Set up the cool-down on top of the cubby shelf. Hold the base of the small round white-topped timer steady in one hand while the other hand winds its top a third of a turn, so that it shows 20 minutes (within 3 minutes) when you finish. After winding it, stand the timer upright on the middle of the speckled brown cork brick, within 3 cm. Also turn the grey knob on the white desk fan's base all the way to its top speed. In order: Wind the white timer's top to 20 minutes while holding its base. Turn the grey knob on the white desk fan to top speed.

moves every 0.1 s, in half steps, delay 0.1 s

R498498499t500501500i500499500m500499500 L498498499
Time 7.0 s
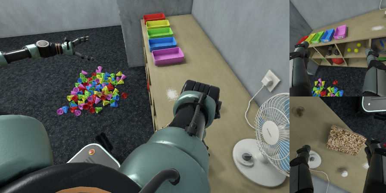C549 R521623303500600500425500566126t500425646i512574647m488574647e482529244 L405622461588529539525541412126t500575645i512426647m488426647e304581381

R502494508501502498500t500503501i500498501m500498501
R511490520505502495500t500511504i500492503m500492503
R522484536507504494500t500502501i500498501m500498501
R530480550510506491500t500511503i500491502m500491502
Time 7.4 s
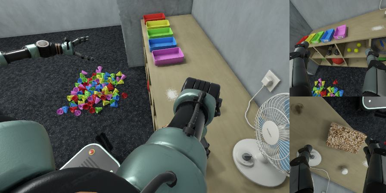C549 R523622306502600502425500566122t500431648i512570648m488570648e481531244 L405621460587529539525541412126t500575645i512426647m488426647e304581381

R540476566512508489500t500498497i500501498m500501498
R547472577513510486500t500499497i500500498m500500498
R548468582514512484500t500498497i500501498m500501498
R551468584514512484500t500502499i500498499m500498499
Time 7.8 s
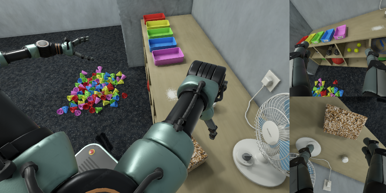C549 R533617321511599511430500571118t500432646i512567647m488567647e478547251 L405622460587529539525541412126t500575645i512426647m488426647e304581381

R551468584512510484500t500504500i500497500m500497500
R551468584511510485500i500499500m500499500
R551466584511512485500t500509502i500494502m500494502
R549466584512512484500t500502500i500497500m500497500
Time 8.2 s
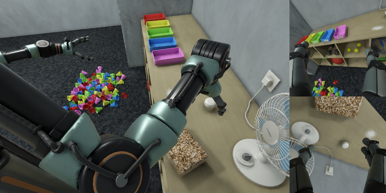C549 R545610339522596518436501577112t500436646i512565647m488565647e478561268 L405622460587529539525541412126t500575645i512426647m488426647e304581381

R548466582511510485500t500502499i500497499m500497499
R548468581511510487500
R549466584511512487500t500501499i500497499m500497499
R547466585511512485500t500502500i500496500m500496500
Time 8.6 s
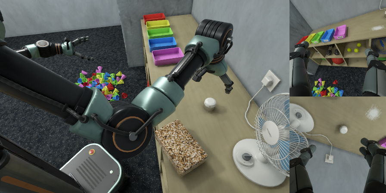C549 R557603357533592523443500582105t500439645i512561647m488561647e480566289 L405622460587529539525541412126t500575645i512426647m488426647e304581381

R544466580509510485500t500504500i500496500m500496500
R539468568507510488500t500508501i500494501m500494501
R531474554508508490500t500502500i500498500m500498500
R523480540506506492500t500508501i500492501m500492501
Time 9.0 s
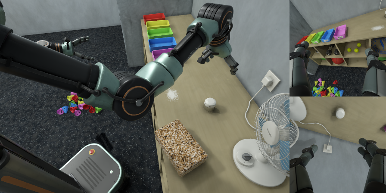C549 R567597374543587525449500586094t500445646i512556647m488556647e482564308 L405622461587529539525541412126t500575645i512426647m488426647e303581381

R512488522503504495500t500517500i500485500m500485500
Rt500498500i500502500m500502500
hold
hold
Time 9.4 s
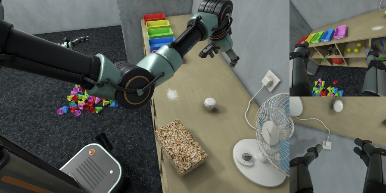C549 R570595378546585526451500587081t500451646i512549647m488549647e482562314 L405622461587529539525541412126t500575645i512426647m488426647e303581381

Ri500504499m500504499
hold
hold
R497496497
hold
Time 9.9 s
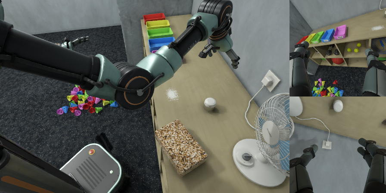C549 R570595378546585526451500587095t500444646i512556647m488556647e482562314 L405622461587529539525541412126t500575645i512426647m488426647e303581381

hold
hold
R498500499 L498502501
R498506499e501510502 L498508501e502510501
R498516499e501520502 L499518498e502522501
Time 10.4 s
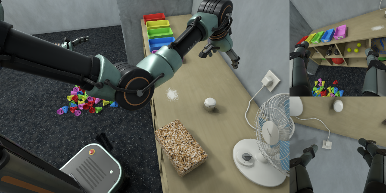C549 R570595378546585526451500587095t500444646i512556647m488556647e482562314 L405622461587529539525541412126t500575645i512426647m488426647e304581381

R499526498e501530502 L499526498e500530500
R500534500e501536502 L498534499e501538502
R498542501e499542502 L498542499e502542501
R498550499e498544501 L498550499e506544500
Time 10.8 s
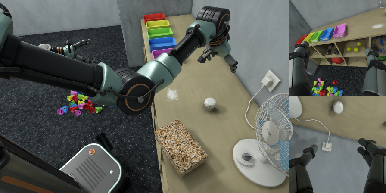C549 R570601378546585526451500587095t500444646i512556647m488556647e482568314 L405628461587529539525541412126t500575645i512426647m488426647e304587381

R498548499e498544501 L498548499e506544500
R498544499e498544501 L499544498e504544501
R499540498e500542500 L499542498e502544501
R499538498e500542500 L498540501e502542501
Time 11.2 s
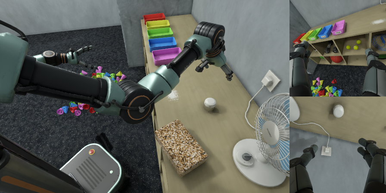C549 R570612378546585526451500587095t500444646i512556647m488556647e482578314 L405639461587529539525541412126t500575645i512426647m488426647e304597381

R498538499e501542502 L498540499e502542501
R498540499e499544502 L498542499e502544501
R498540499e499542502 L499542498e502544501
R499538498e501542502 L500540500e502542501
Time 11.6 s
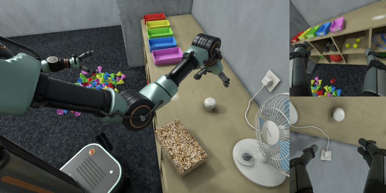C549 R570621378546585526451500587095t500444646i512556647m488556647e482587314 L405648461588529539525541412126t500575645i512426647m488426647e304606381

R499540498e501542502 L498540499e502542501
R499542498e499542502 L498542499e502542501
R498540501e499542502 L498540499e502542501
R498538501e499542502 L500538500e502542501
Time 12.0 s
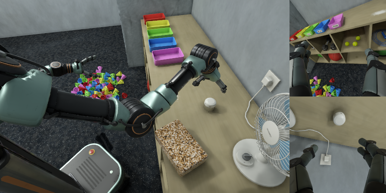C549 R570631378546585526451500587095t500444646i512556647m488556647e482596314 L405658461587529539525541412126t500575645i512426647m488426647e304615381

R498538499e500542500 L498540499e502542501
R498540499e500544500 L498542499e502544501
R499540498e500544500 L498542499e502544501
R499540498e500542500 L500540500e502542501
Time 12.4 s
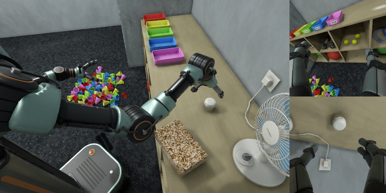C549 R570640378546585526451500587095t500444646i512556647m488556647e482606314 L405667461587529539525541412126t500575645i512426647m488426647e304625381

R498538499e500542500 L499538498e502542501
R498538499e499542502 L498538499e500542500
R498540499e501542502 L498540499e501544502
R500538500e501542502 L500538500e501542502
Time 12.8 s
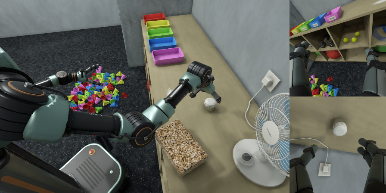C549 R570649378546585526451500587095t500444646i512556647m488556647e482615314 L405676460587529539525541412126t500575645i512426647m488426647e304634381

R500530500e501540502 L500532500e499542502
R498522499e502534501 L498524499e496534501
R498512499e500520500 L498514499e498520501
hold
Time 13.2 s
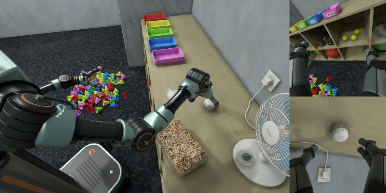C549 R570656378546585526451500587095t500444646i512556647m488556647e482624314 L405683461587529539525541412126t500575645i512426647m488426647e303643381

hold
hold
hold
R503510503501500498500
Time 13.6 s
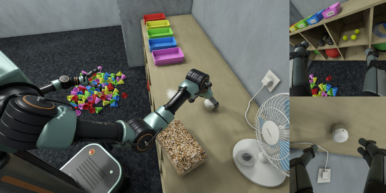C549 R570657378546585526451500587095t500444646i512556647m488556647e482625314 L405684461587529539525541412126t500575645i512426647m488426647e303643381

R506520509t500501500i500499500m500499500
R512532513503500495500
R517538518504498493500t500503500i500497500m500497500
R522548521504498493500t500505500i500496500m500496500
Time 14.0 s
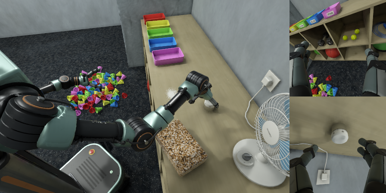C549 R571661380548584527451500587094t500444646i512555646m488555646e482625315 L405684461587529539525541412126t500575645i512426647m488426647e303643381

R526552522504498493500t500502500
R523546519503500495500t500502500i500497500m500497500
R520534513t500508500i500492500m500492500
R515524511t500502500i500496500m500496500
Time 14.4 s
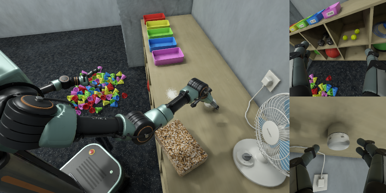C549 R577672384551581529450500587087t500447646i512552646m488552646e482622321 L405684461587529539525541412126t500575645i512426647m488426647e303644381

R510518506t500502500
R505510503t500504500i500495500m500495500
Rt500500499i500501500m500501500
hold
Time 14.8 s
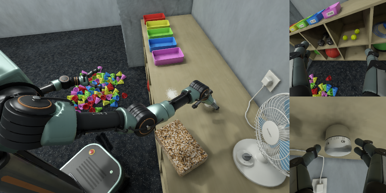C549 R580677386551581529450500587078t500452646i512547646m488547646e484617326 L405684461587529539525541412126t500575645i512426647m488426647e303644381

Rt500501500i500496500m500496500
Rt500504500
hold
Rt500504500i500495500m500495500
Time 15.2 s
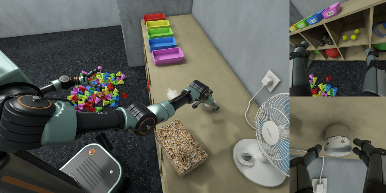C549 R580677386551581529450500587071t500454645i512543646m488543646e484617326 L405684461587529539525541412126t500575645i512426647m488426647e303643381

Rt500505500i500495500m500495500
Rt500505500i500495500m500495500
Rt500505500i500495500m500495500
Rt500505500i500495500m500495500
Rt500505500i500499500m500495500
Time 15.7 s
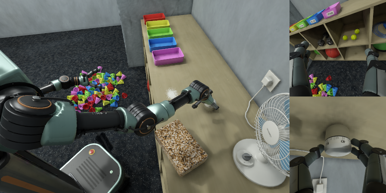C549 R580677386551581529450500587060t500460645i512538647m488537646e484617326 L405684461587529539525541412126t500575645i512426647m488426647e303643381

Rt500501500m500499500
Rt500508499i500494499m500494499
Rt500516497i500487498m500489498
Rt500521495i500483497m500484497
hold
Rt500521495i500483497m500483497
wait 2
R498482499 L510496497499502498500t500497501i500502501m500502501
R498466499502498499500 L520492497499506496500t500491503i500507502m500507502
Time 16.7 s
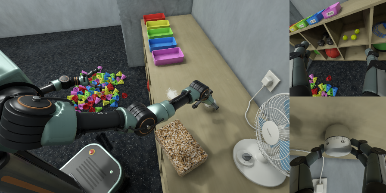C549 R580677386551581529450500587054t500464645i512536646m488535646e484617326 L405684461587529539525541412126t500575645i512426647m488426647e303644381

R494452502 L532488498498510494500t500496501i500502501m500502501
R487442507504494501500 L540484496496514491500t500490503i500508502m500508502
R469440523510486506500 L552480495495516489500t500501498i500500499m500500499
R452444537513478511500 L563478494495518489500t500500498i500501499m500501499
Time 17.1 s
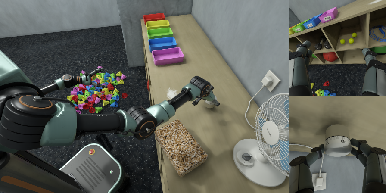C549 R579668387550580532448498586054t500464645i512535646m488535646e484619323 L412682460591526532521538410121t500568648i512430648m488430648e309645383

R435454546518472514500 L568476492495520489500t500502497i500500498m500500498
R429460552521468515500 L571474494495522487500t500498499i500502499m500502499
R423466553522466515500 L570472492495522487500t500497499i500503499m500503499
R419470554522464515500 L572472491495522487500t500496501i500502500m500502500
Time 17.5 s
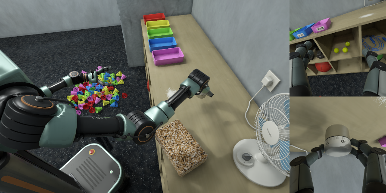C549 R566658397535579550434483573054t500464645i512535646m488534646e483622320 L427677458597518517510533406117t500568646i512433647m488433647e321648388

R421474552522464515500 L570472492493522487500t500486502i500510502m500510502
R417474553524464514500 L572470491493524487500t500497500i500505500m500505500
R416474551524466514500 L570470490495522487500
R414474549526468514500 L572470490495522487500t500503499i500501499m500501499
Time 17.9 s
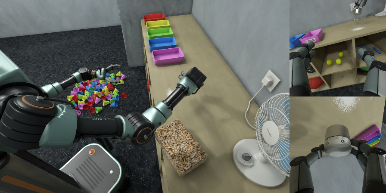C549 R549653410511571569420465549054t500464645i512535646m488534646e481624320 L443671456600509500497528404101t500558647i512440648m488440648e337648394

R415474547526468514500 L569470488493522489500t500500499i500502499m500502499
R413474546526466514500 L572466490493522489500t500497500i500504500m500504500
R416474543526468512500 L569466488496520491500t500497500i500501500m500501500
R414474541526468512500 L567464487496520491500t500490501i500507501m500507501
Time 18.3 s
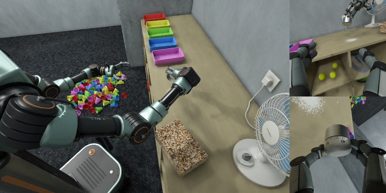C549 R530647421486556581416450520054t500464645i512535646m488534646e478626322 L459665453599500483484524404100t500560646i512443647m488443647e353644402

R411472540526468514500 L562464486496518491500t500498500i500503500m500503500
R415472539526470512500 L560464484496516493500t500498500i500504500m500504500
R422474535523474510500 L550468485497512495500t500500499
R431476528521476509500 L540472487497508497500t500499500
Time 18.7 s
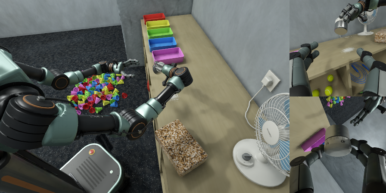C549 R511642431463538585419442490054t500464645i512535646m488534646e474627327 L474657449595492470472522406091t500555646i512447647m488447647e368635410

R447480520517482508500 L528478489499506498500t500489500i500509500m500509500
R462486512512488505500 L520480491t500497500i500502500m500502500
R479492506507494502500 Lt500488500i500509500m500509500
L501494496500500500500t500504500i500496500m500496500
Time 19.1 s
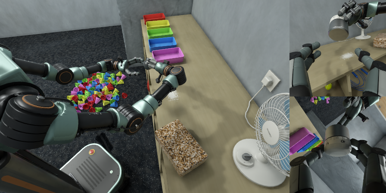C549 R499638436450525583425440472054t500464645i512535646m488534646e471626332 L481652447593490466468522408079t500549646i512452647m488452647e374630413

hold
hold
hold
hold
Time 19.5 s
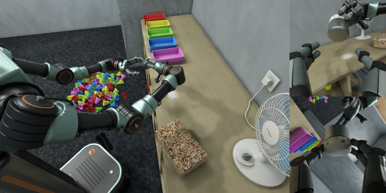C549 R498638436449524582425440471054t500464645i512535646m488534646e471626332 L481652447593490466468522408086t500552646i512449647m488449647e375629413

L496496499
L493494498
hold
hold
hold
